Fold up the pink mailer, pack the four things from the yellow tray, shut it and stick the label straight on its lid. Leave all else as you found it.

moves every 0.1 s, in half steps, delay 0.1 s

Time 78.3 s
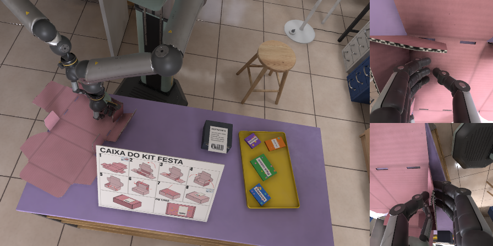C562 R417757414524595479541510591008t500487642i523511646m500512646r477513646e343663471 L438764390500600500460500409003t500511645i523490647m500490647r477490646e505662387

R486480501t500498500i500502500m500502500r500502500e491480508
R482472503t500493501i500507500m500508500r500508500
R481464508t500490502i500509500m500509500
R474456515t500489502i500509500m500509500
R465452517498496502500t500495502i500501500m500500501r500499500 Lm500498501
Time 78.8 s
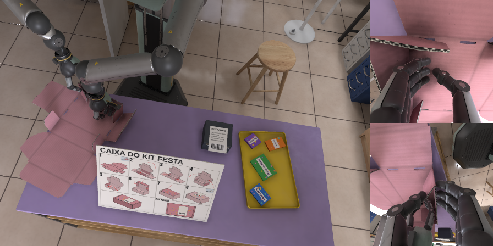C562 R412748416524595478541511591026t500478644i523521646m500521646r477520646e339657475 L438764390500600500460500409003t500511645i523490647m500490647r477490646e505662387

R440466504496470509500t500502501i500497500m500496500r500496500 Lr500495502
R420486487491442514500
R438498486492452512500t500505500i500496500m500495500r500496500
Rt500505500i500496501m500495500r500496500
R500500498t500505500r500496500 Lt500508503i500501500
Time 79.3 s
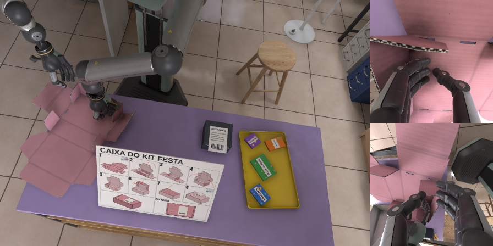C562 R398744415523595480512518598019t500480645i523517646m500517647r477516646e335653483 L438764390500600500460500409003t500511645i523490647m500490647r477490646e505662387

Rt500505500i500496500m500495500r500496500 Li500501500
Rt500505500i500495500m500496500r500496500
Rt500505500i500495500
R479502488495480505500t500510496i500495498m500495498r500496498
R445506468488448511500t500501500i500499500m500499500r500499500e498488502 Le494510503
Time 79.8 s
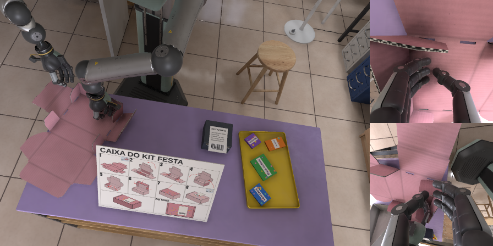C562 R397744415523595480510518598006t500487645i523511647m500511646r477510646e336652483 L438764390500600500460500409003t500511645i523490647m500490647r477490646e505662387

R430516444480426512500t500503499i500498500m500498500r500499500e502488491
R437526427478422510500t500507497i500495499m500496499r500496499 Li500499500m500497501
R445532419477422509500t500500501i500499500m500500501r500501500
R449532416474422505500t500497502i500502501m500502501r500502501 Lr500494502
R463536416474422501500i500503501
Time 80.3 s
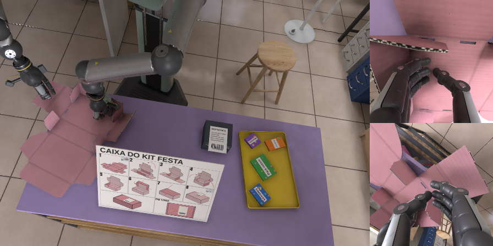C562 R381750397529594480446533577000t500492643i523507646m500509646r477508645e338651478 L438764390500600500460500409004t500511645i523490646m500490646r477490646e505662387

R481546412473420499500m500501500r500501501
R495536434481442498500
R501514471490476500500
R501500496496496501500
Lt500508503
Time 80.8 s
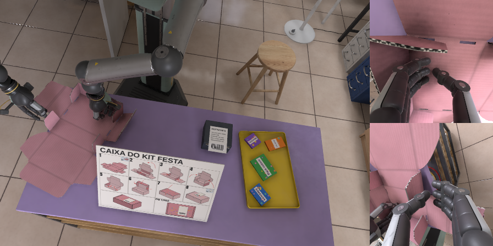C562 R377758382540590482418544536004t500489645i523510647m500510647r477510647e348656462 L438764390500600500460500409004t500511644i523490646m500490646r477490646e505662387

Lr500495503
R511492494501500504500 Li500500501
R530478486504500509500 Lm500498502
R547474481507500513500 Lt500508503
R557482477507500515500
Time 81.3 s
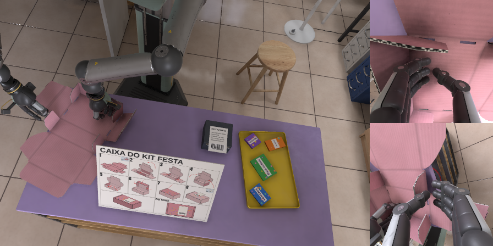C562 R381755380536592483416540537004t500489645i523510647m500510647r477510647e349654461 L438764390500600500460500409004t500511645i523490647m500490647r477490647e505662387

R566496471507500515500t500496500i500503500m500504500r500503500
R571510466507500515500t500493500i500507500m500507500r500507500 Li500499500
R563516469507500513500t500489500i500509500m500508500r500509500
R557516477505500513500t500490500m500506500
R545522481504500511500t500491500
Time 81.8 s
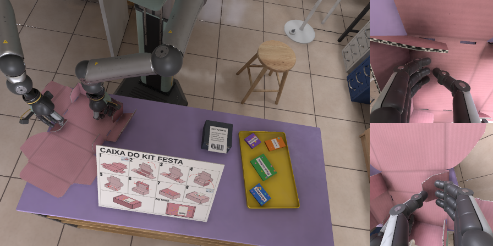C562 R398757372523597490412525540019t500480645i523518647m500517647r477518647e366653445 L438764390500600500460500409004t500511645i523490647m500490647r477491647e505662387

R540528484503500507500t500497500 Lr500493502
R528532488503500506500t500501500 Lm500497501
R519534492
R509526496500500502500r500499500
R508524498
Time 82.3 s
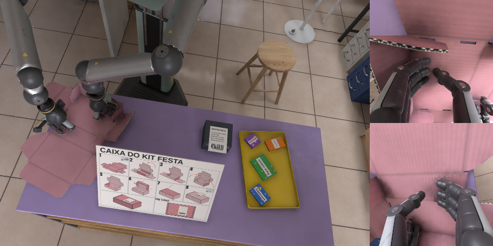C562 R404762369518598492410519540022t500478645i523518646m500518646r477519646e376656440 L438764390500600500460500408004t500511645i523490647m500490647r477490646e505662387

R508524498t500501500m500502501
hold
Rr500501502 Lr500493503
Ri500502502m500503502
Ri500503502m500504502r500502502 Lt500507502
Lm500496501
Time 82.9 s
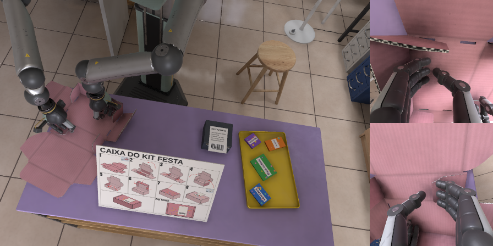C562 R404763369516598493410518540020t500479645i523518646m500517645r477518645e378657439 L438764390500600499460499408004t500512645i523490647m500490646r477490646e505662388

hold
Ri500503503m500504503r500502503
Rm500505503 Lt500506503m500496502
Ri500504503r500502503
hold
Rm500505502 Lm500497502
R502508502r500502502 Lt500506503
R495482505m500505502
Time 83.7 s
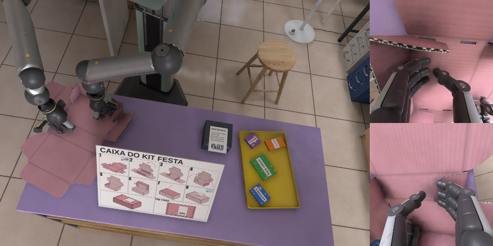C562 R404762369516598493410518540021t500479645i523519647m500518647r477519647e378657439 L438764390499600500460499408004t500512645i523490646m500490647r477490646e505662388

R478460512500500502500i500503501 Lr500493503
R457446519502500510500i500498500m500498499r500497499
R448464524505500515500t500504500i500493498m500492498r500493498
R445490521507500517500t500502499i500494498m500494498r500495498
R452510514514500509500t500509497i500492497m500493498r500493498 Lm500498501
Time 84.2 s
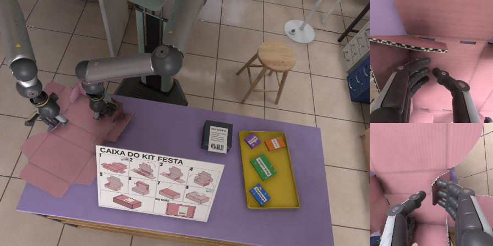C562 R395754373508600495409510540020t500481645i523517648m500518647r477517647e372648441 L438764390500600500460500408004t500511645i523490647m500489647r477490647e505662387

R465518507523500502500t500501501i500497500m500498500r500498500
R480514504520500498500t500503501i500495500m500496500r500496500 Lm500499501r500494503
Rt500502501m500496500r500496500 Lt500507502
Rt500504500i500495500m500495500r500495500
Rt500505500i500495500m500496500r500495500
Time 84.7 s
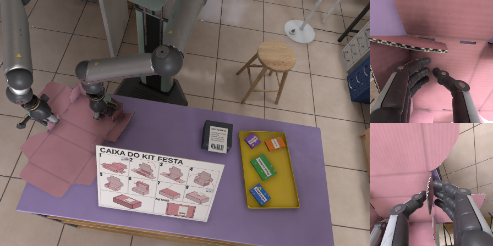C562 R388756374507599508409503541010t500485645i523511647m500513646r477512646e381652437 L438764390499600500460500409004t500511645i523490647m500489647r477490647e505662387

R501498504i500495500m500496500r500496500 Lt500506502
R503496507498500500500t500504500i500495500m500495500r500495500
R505492513496500501500t500499500i500499500m500495500
R508488519494500501500t500505498i500497498m500498499r500498499
R511486526491500504500t500515493i500492496m500495497r500494497
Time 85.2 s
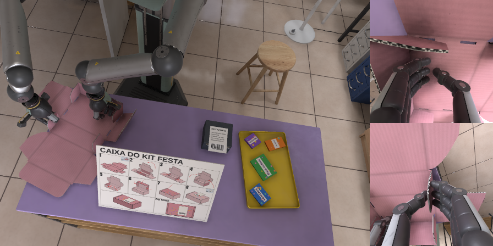C562 R389755376506600506409503541001t500487645i523507647m500506647r477506647e375649440 L438764390499600500460500409004t500512645i523490647m500490647r477490647e505662387

R514486532487500507500t500524487i500488494m500491495r500490494 Lm500499501
R518488539479500508500t500525486i500487494m500489495r500488494
R521492543474498511500i500486494r500487494 Lr500493502
R525494544470498512500i500484493m500488494r500488494 Lt500505502r500495502
R528500541471498510500
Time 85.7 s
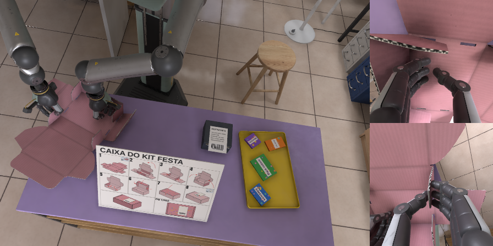C562 R391753384498600490409502541000t500491644i523508647m500506646r477505646e362645448 L438764391500600501459501409007t500512645i523490647m500488647r477487647e505662387

R528508541473498509500i500482492r500490495e477500519 Lm500502500r500499502
R528514537479498508500 Lt500503501r500501501
R527522535485496505500 Lm500502500r500502501
R523528532490496502500i500483494r500490495 Lr500503501
R522532528494496501500 Lt500502501m500502499r500504500
